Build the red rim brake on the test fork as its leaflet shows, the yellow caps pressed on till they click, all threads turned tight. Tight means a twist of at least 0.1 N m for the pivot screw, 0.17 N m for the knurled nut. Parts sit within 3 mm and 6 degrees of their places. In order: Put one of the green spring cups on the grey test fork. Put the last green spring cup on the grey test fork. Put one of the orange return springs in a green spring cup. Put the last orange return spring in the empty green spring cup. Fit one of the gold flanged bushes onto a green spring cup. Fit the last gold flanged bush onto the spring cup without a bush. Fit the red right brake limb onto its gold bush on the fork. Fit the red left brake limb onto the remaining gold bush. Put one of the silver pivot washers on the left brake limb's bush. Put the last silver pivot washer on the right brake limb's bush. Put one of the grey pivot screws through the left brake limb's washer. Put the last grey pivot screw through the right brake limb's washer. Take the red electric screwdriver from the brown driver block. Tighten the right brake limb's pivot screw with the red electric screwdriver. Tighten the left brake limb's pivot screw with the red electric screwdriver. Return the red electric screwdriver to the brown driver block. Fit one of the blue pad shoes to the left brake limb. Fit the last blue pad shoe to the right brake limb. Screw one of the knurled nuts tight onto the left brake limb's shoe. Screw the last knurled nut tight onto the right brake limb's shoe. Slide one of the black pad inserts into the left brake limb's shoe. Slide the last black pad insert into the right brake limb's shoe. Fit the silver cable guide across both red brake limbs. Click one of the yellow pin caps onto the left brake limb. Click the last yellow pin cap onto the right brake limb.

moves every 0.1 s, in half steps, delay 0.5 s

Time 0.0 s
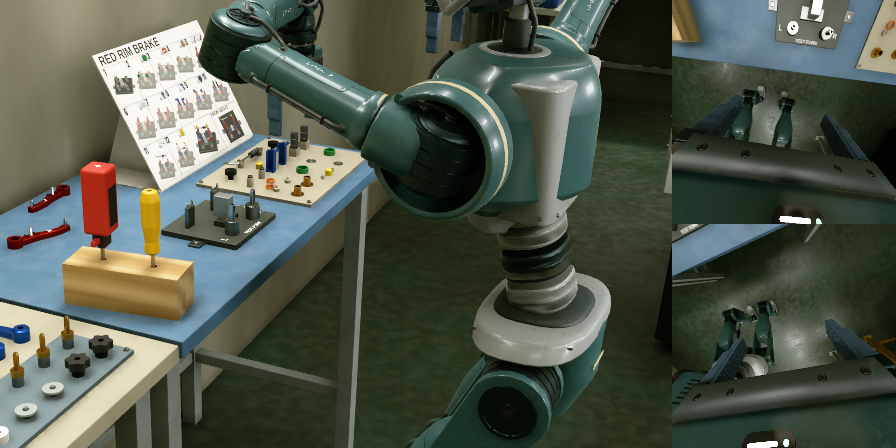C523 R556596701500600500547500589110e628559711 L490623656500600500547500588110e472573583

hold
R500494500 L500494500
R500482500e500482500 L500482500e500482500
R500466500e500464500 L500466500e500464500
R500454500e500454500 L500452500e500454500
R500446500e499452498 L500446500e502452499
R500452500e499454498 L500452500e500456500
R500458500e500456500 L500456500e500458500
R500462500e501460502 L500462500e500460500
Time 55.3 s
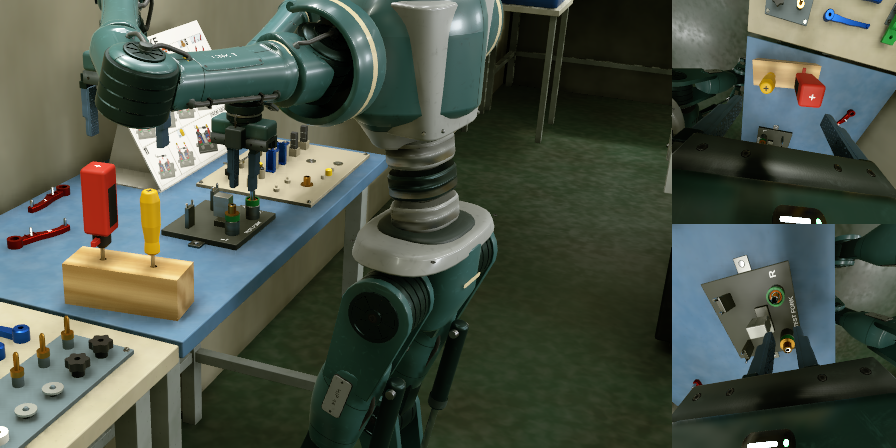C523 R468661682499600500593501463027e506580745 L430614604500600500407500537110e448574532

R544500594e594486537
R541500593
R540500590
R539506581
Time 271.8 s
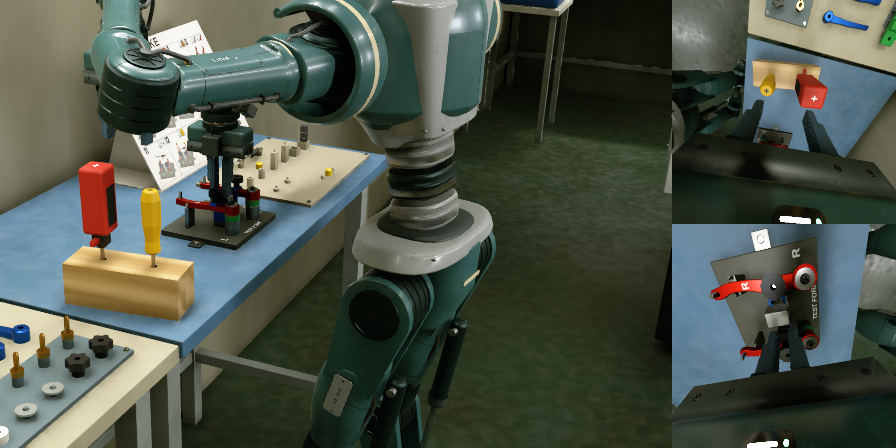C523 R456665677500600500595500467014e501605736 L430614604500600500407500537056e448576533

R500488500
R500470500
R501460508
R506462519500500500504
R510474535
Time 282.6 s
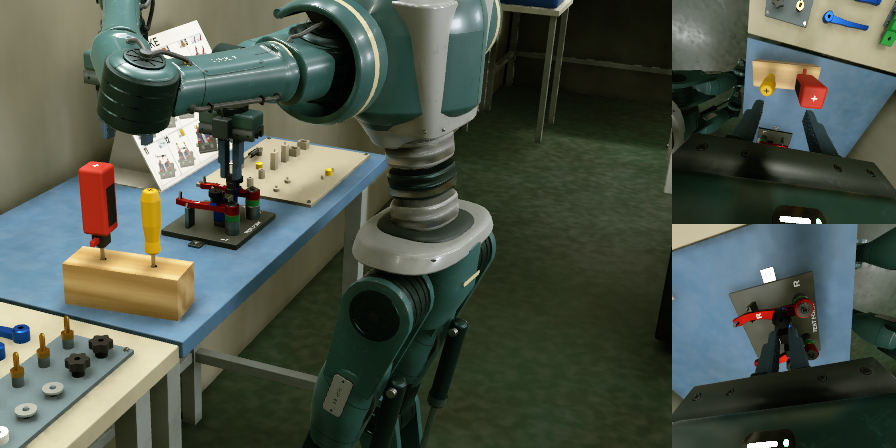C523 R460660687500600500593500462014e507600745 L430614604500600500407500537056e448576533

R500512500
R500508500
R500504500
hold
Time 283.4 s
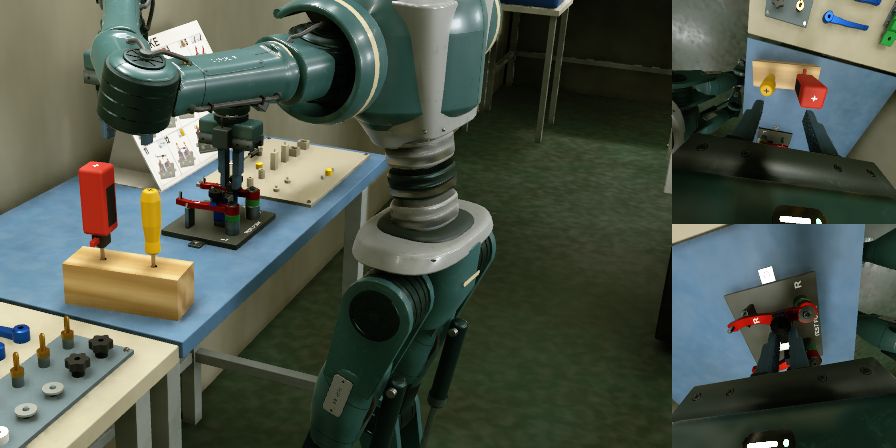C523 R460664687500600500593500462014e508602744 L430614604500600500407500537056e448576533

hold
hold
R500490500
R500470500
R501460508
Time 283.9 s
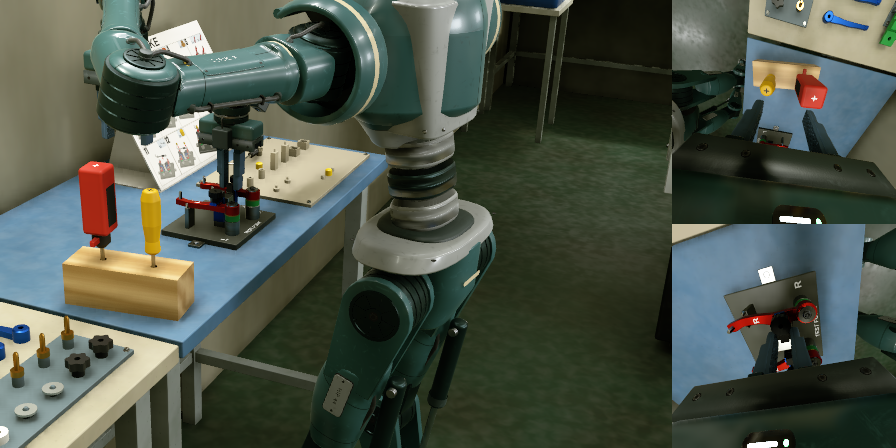C523 R460664687500600500593500462023e508602744 L430614604500600500407500537056e448576533

R500462520
R502474536500500500503
R502488551
R502496571
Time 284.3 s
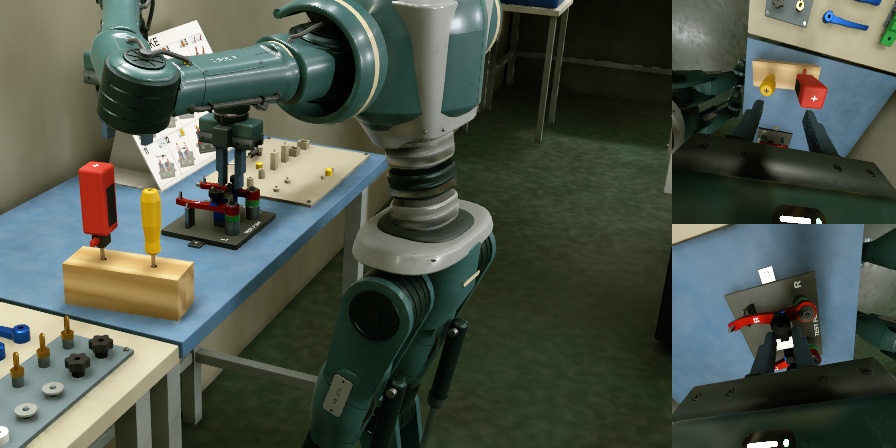C523 R460663687500600500593500462023e508602744 L430614604500600500407500537056e448576533

R502500588
R504500602
R504500607
R503500610
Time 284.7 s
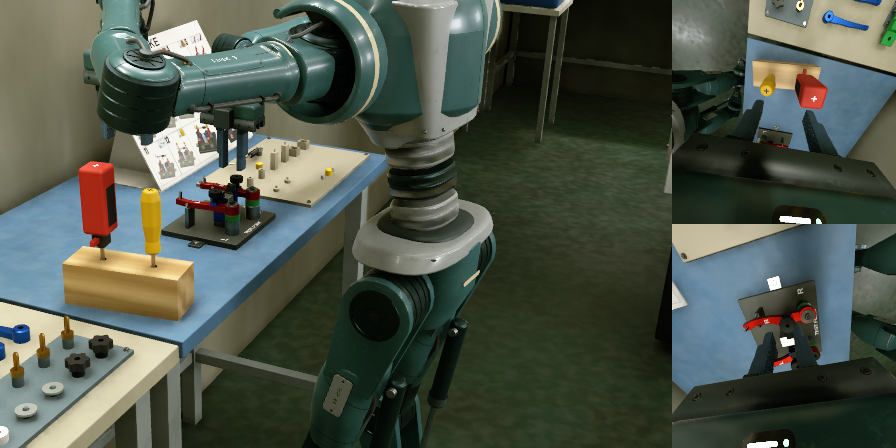C523 R460656692500600500593500462026e509598747 L430614604500600500407500537056e448576533

R503500610500498500500
R503500610
R503500610500500500500
R505500609
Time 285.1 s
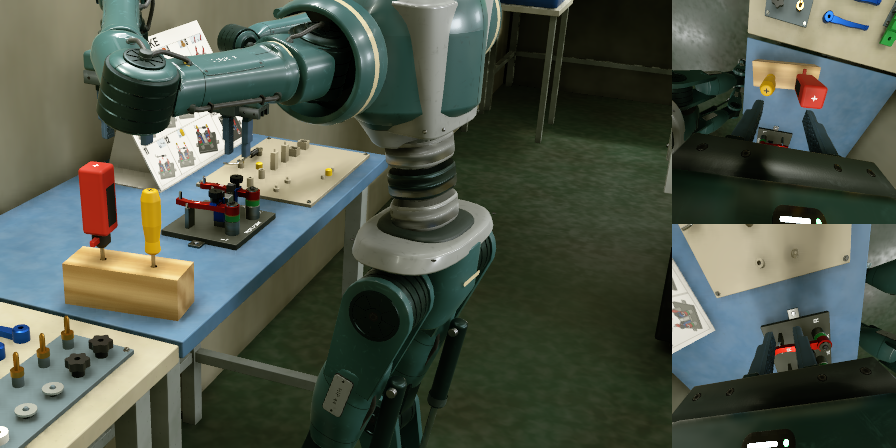C523 R461655712500600500593500462026e520595755 L430614604500600500407500537056e448576533

R505500609
R503502605
R502506597
R503518584
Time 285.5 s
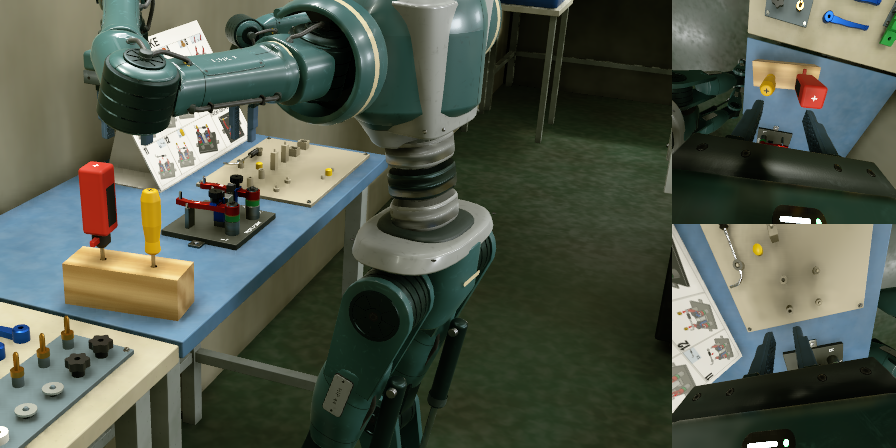C523 R462656739500600499593500463026e533593762 L430614604500600500407500537056e448576533

R502534571
R501550554
R501558532
R500554515
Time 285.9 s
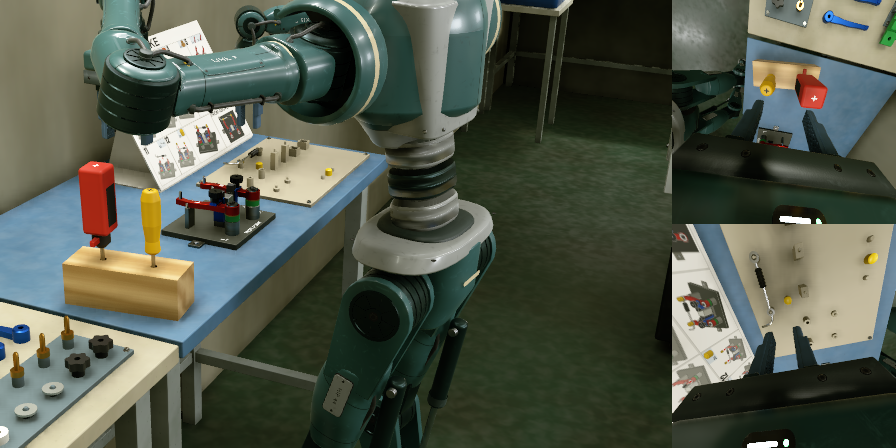C523 R463656759500600499593500463026e537592763 L430614604500600500407500537056e448576533

R500542504
R499528503
R500514500
R500506500
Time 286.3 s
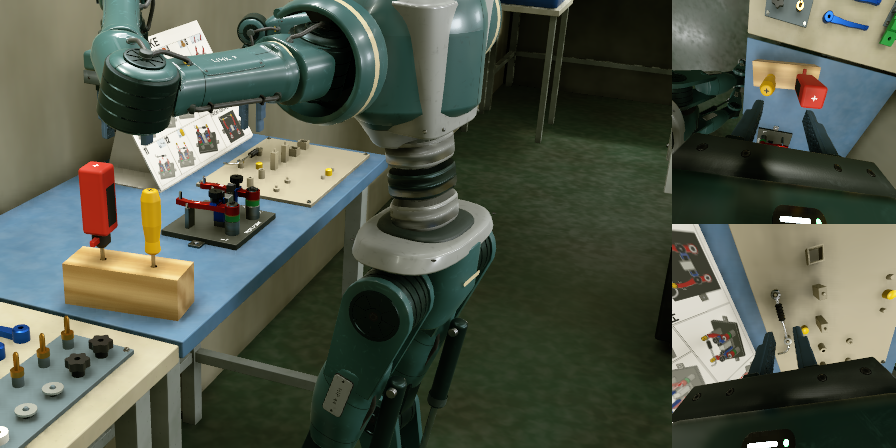C523 R464664773500600499593500463026e537594763 L430614604500600500407500537056e448576533

hold
hold
hold
hold
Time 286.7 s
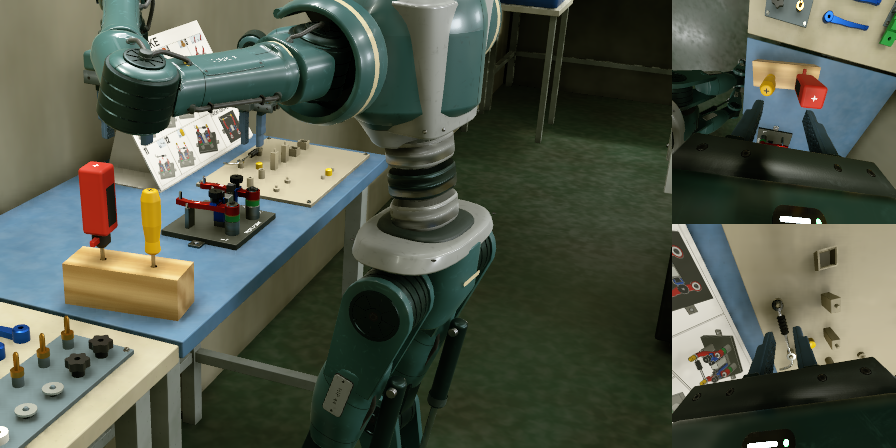C523 R464672774500600500593500463026e535598761 L430614604500600500407500537056e448576533

hold
R500512500
R499524498
R499528498
R500522500
R500512500
hold
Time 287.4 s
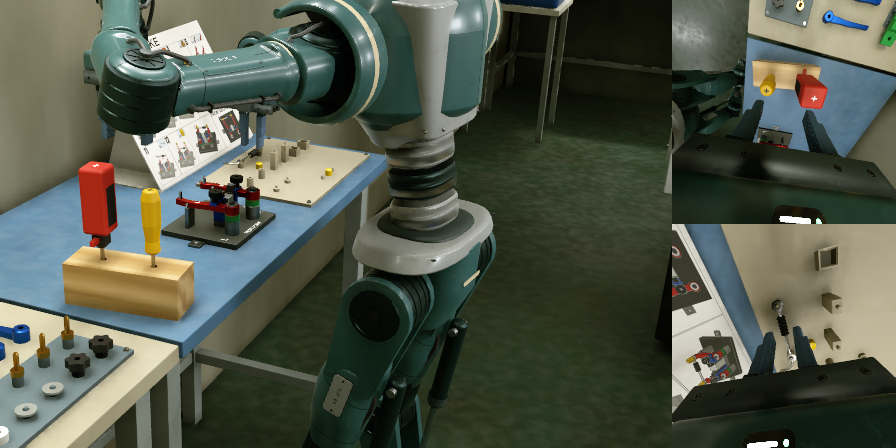C523 R464673774500600500593500463026e535599761 L430614604500600500407500537056e448576533

hold
R500500500500500500474
hold
hold
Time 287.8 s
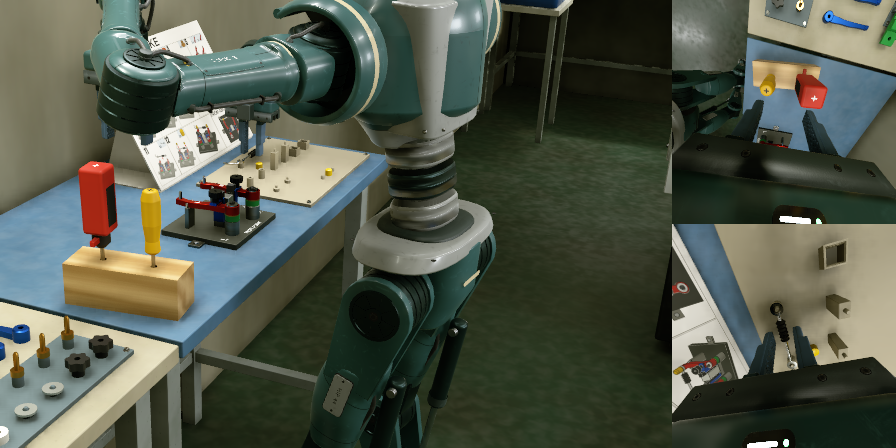C523 R464677774500600500593500463026e534600760 L430614604500600500407500537056e448576533

hold
hold
hold
R501476502e502482506
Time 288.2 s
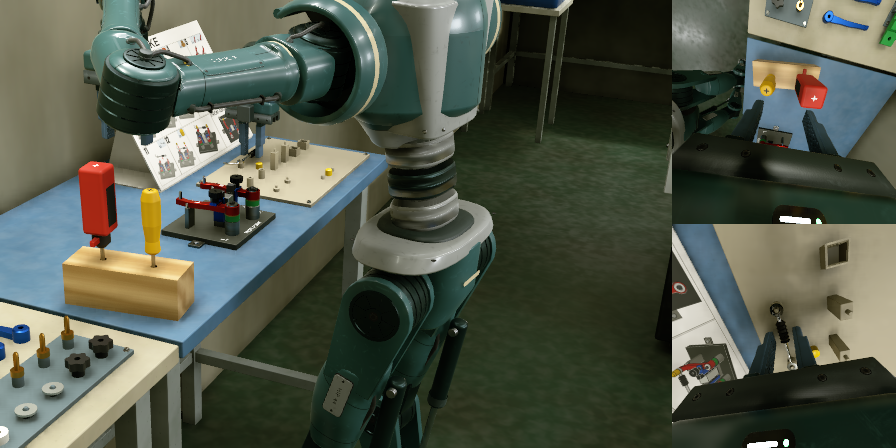C523 R464678774500600500593500463021e534601760 L430614604500600500407500537056e448576533

R500452500
R498430496
R498424490
R494428474
R490440456
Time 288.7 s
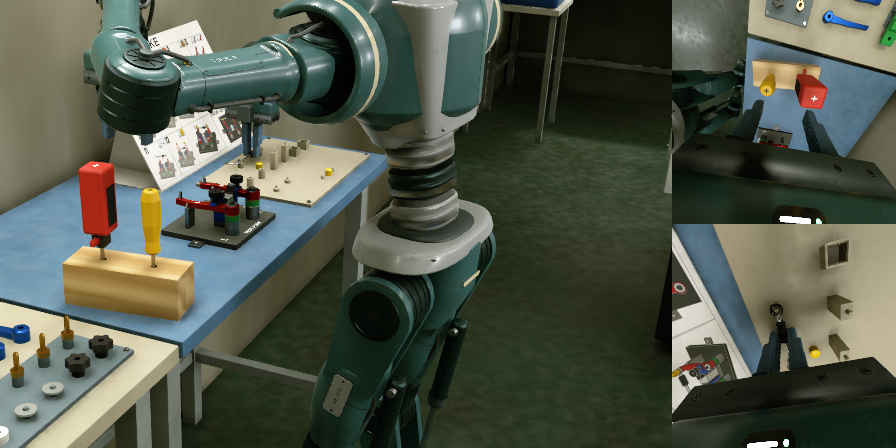C523 R464678774500600500593500463012e534601760 L430614604500600500407500537056e448576533

R488462440
R482480427
R478494412
R476498402
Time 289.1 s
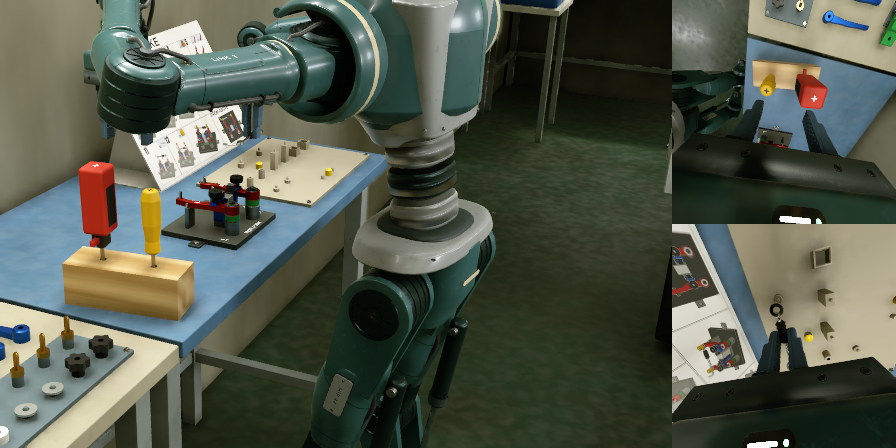C523 R463665773500600500593500463012e536594763 L430614604500600500407500537056e448576533

R476500397
R475500395
R475500393
R475500393500498500500
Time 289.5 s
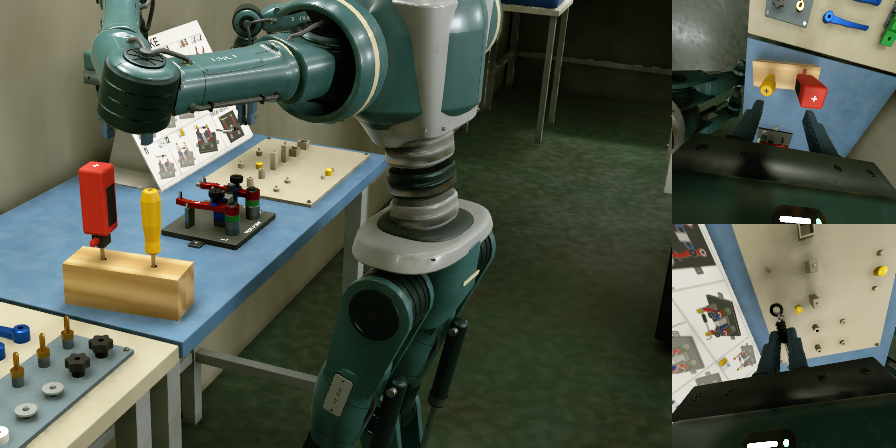C523 R460656758500600500593500463012e533591762 L430614604500600500407500537056e448576533

R475500393
R475500393
R475500395
R474500398
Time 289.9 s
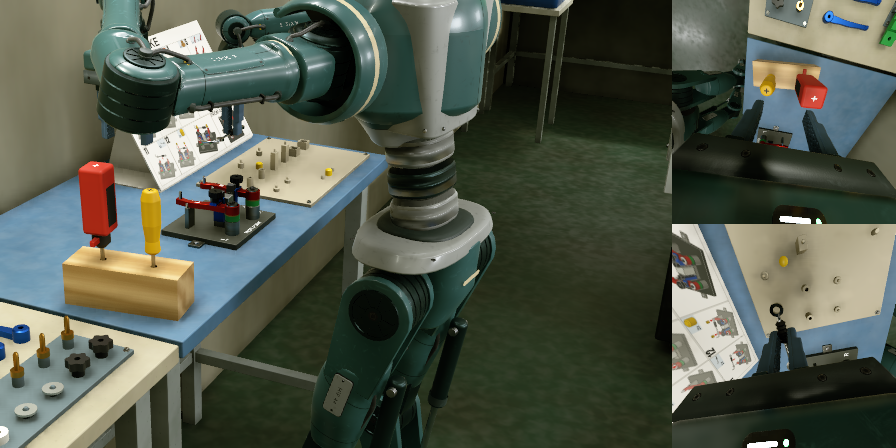C523 R455655739500600500593500463012e527593759 L430614604500600500407500537056e448576533

R476500408
R482502421
R487510443
R491520463
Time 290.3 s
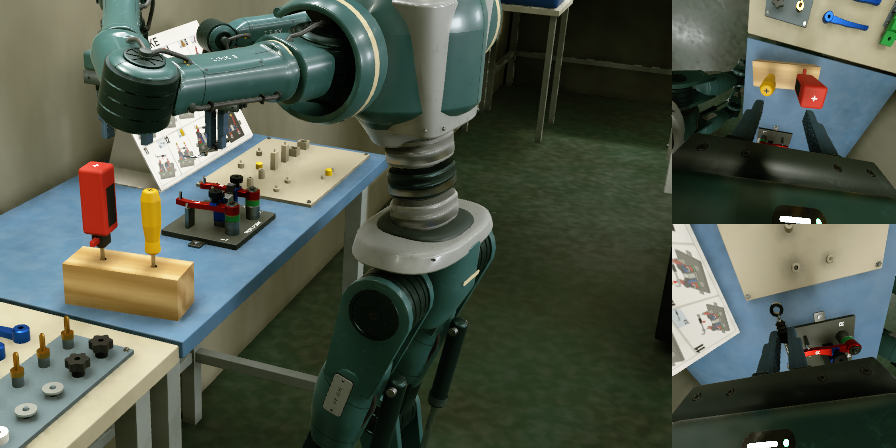C523 R449655716500600500593500464012e515595752 L430614604500600500407500537056e448576533

R496526480
R499526492
R499518498
R500508500
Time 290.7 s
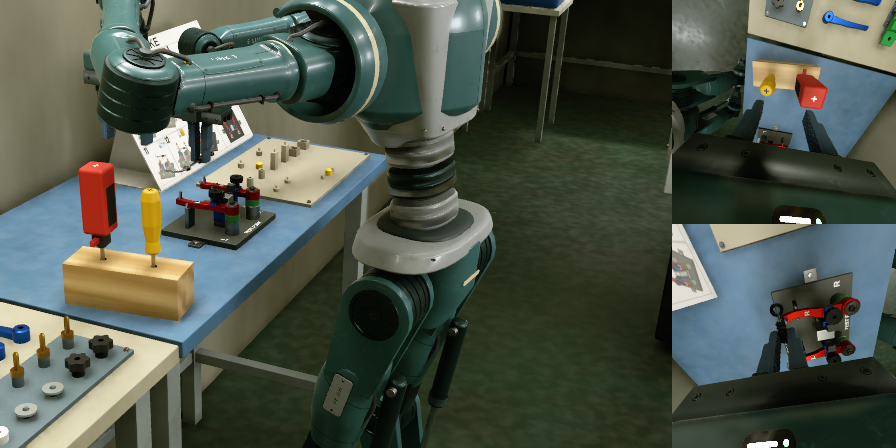C523 R444656696500600500593500464012e503596742 L430614604500600500407500537056e448575533

hold
hold
R500500500
hold
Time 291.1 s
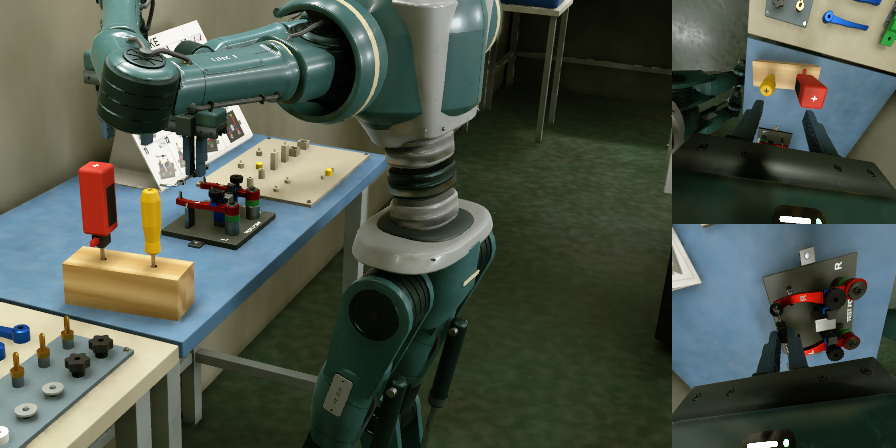C523 R443661690500600500593500464012e501599738 L430614604500600500407500537056e448576533

hold
R499502498
R498506496
R498510496
R499510498
R500510500
R500510500
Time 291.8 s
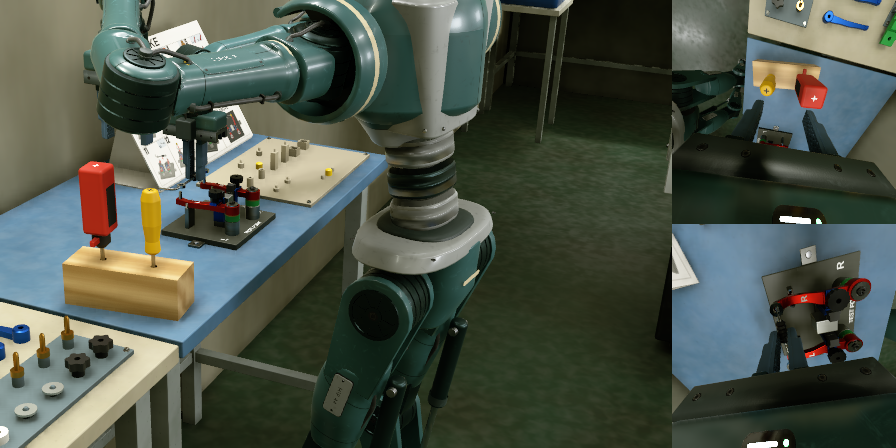C523 R443662690500600500593500464012e501600738 L430614604500600500407500537056e448576533

R500510500
R500510500
R500512500
R501510502
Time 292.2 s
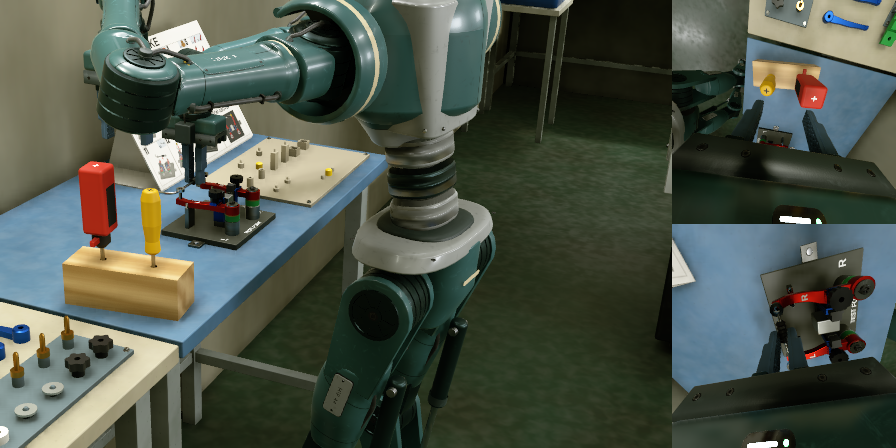C523 R443664690500600500593500464012e500600737 L430614604500600500407500537056e448576533

R502508504
hold
hold
hold
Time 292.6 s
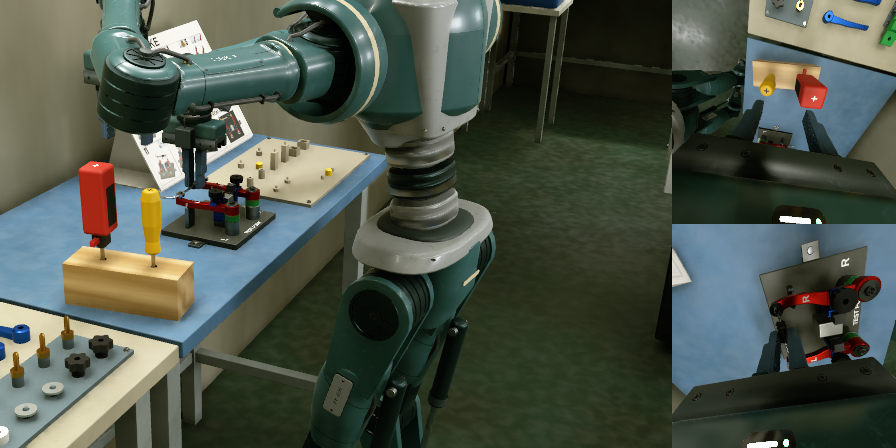C523 R443666690500600500593500464012e500601737 L430614604500600500407500537056e448576533

R500502500500502500510
hold
hold
hold
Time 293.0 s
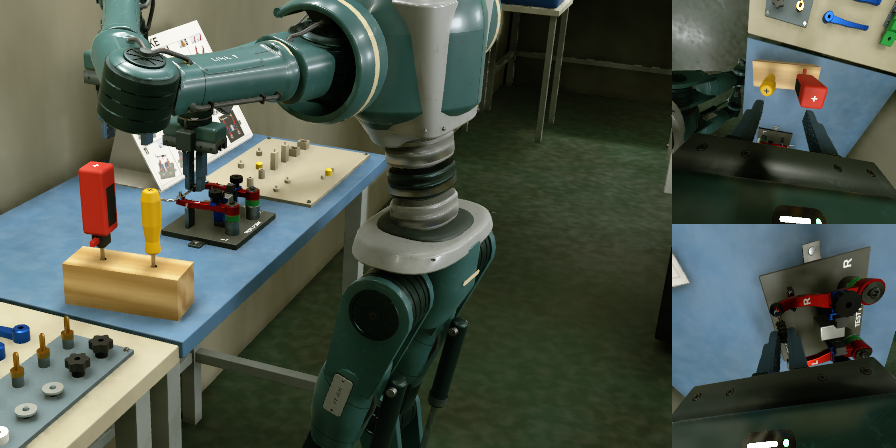C523 R443667690499600500593500464012e501602737 L430614604500600500407500537056e448575533

R500488500
R500468500
R505454507
R515452515
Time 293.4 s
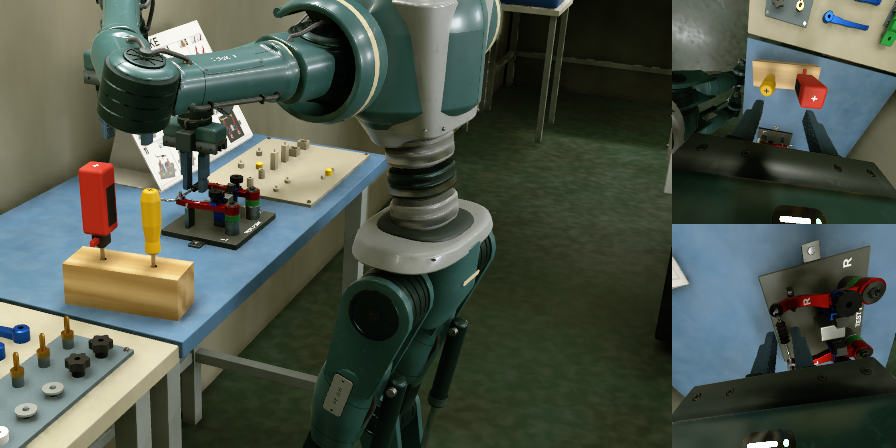C523 R443667690499600500593500463022e501602737 L430614604500600500407500537056e448576533

R525462524499498498505
R534476534
R544490547
R557498558
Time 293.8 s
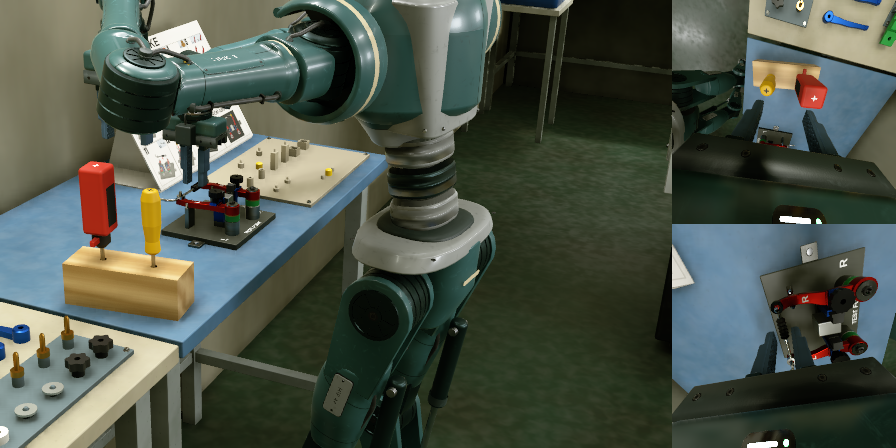C523 R443662691499600500593501463022e501599738 L430614604500600500407500537056e448576533

R566500570
R572500574e581486557
R573500576502502499500
R575500575
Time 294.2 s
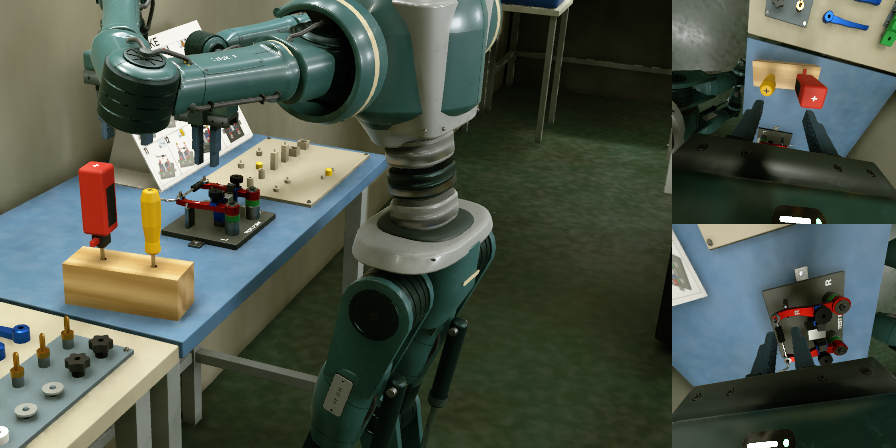C523 R449656696500600499593500464022e505597744 L430614604500600500407500537056e448576533

R573500576
R573500576
R573502576
R573502576
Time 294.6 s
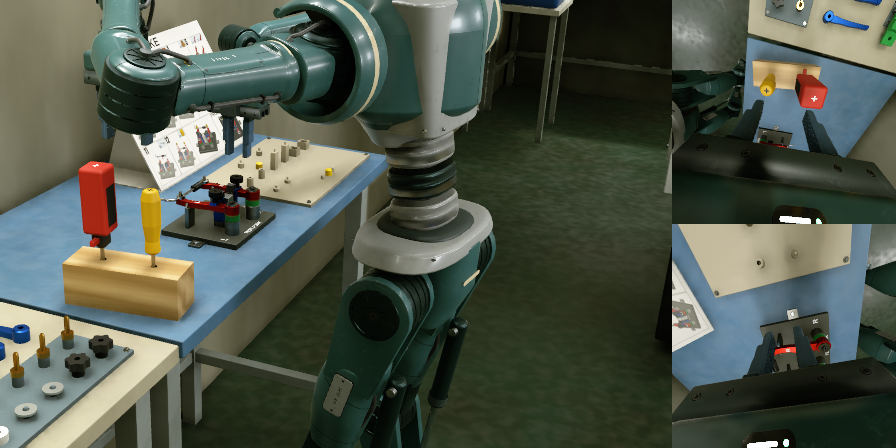C523 R465656713500600500593500463027e525594758 L430614604500600500407500537056e448576533

R573500576
R572500574
R568506569
R561514561
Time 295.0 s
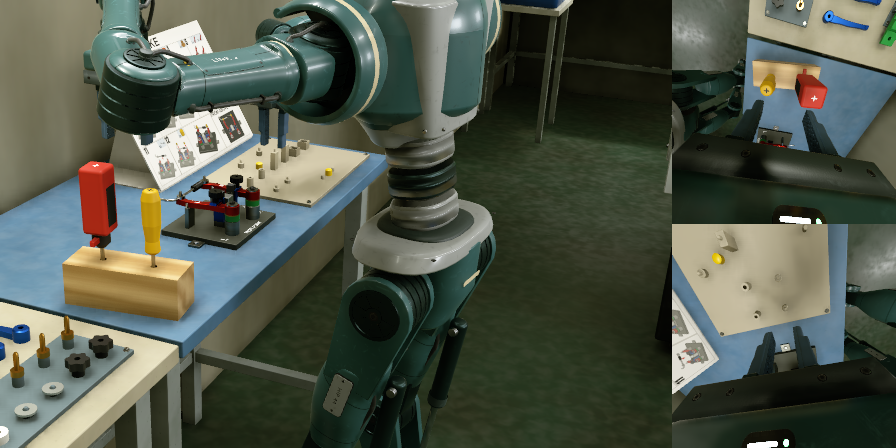C523 R479656727500600500593500463027e541592764 L430614604500600500407500537056e448576533

R550528551
R537544541
R525556529
R513558516
